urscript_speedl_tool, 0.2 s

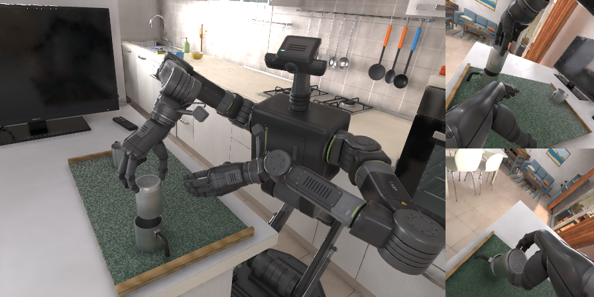R -149 370 560, 2 100 1, -77 2 -64, 52, tips 14 11 124, 24 77 125, 6 79 125, -10 43 56, -22 42 51. L -27 438 714, -52 47 72, 81 -2 59, 96, tips 15 12 123, 21 -106 124, 3 -106 125, -13 -107 122, -27 -102 103. Base. Camera 561, 3 45 89, 100 -6 0

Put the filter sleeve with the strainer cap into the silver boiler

speedl(in_tool([0.025, 0.019, 0.046, -0.03, -0.06, -0.06]), a=5) # right
rq_move(158) # right
set_thumb([0.000, 0.000, 0.000]) # right
set_index([0.000, 0.000, 0.000]) # right
set_middle([0.000, 0.000, 0.000]) # right
set_ring([0.000, 0.000, 0.000]) # right
set_little([0.000, 0.000, 0.000]) # right
speedl(in_tool([0.000, 0.000, 0.000, 0.00, 0.00, 0.00]), a=5) # left
rq_move(0) # left
set_thumb([0.000, 0.000, 0.000]) # left
set_index([0.000, 0.000, 0.000]) # left
set_middle([0.000, 0.000, 0.000]) # left
set_ring([0.000, 0.000, 0.000]) # left
set_little([0.000, 0.000, 0.000]) # left
set_base([0.000, 0.000, 0.00])
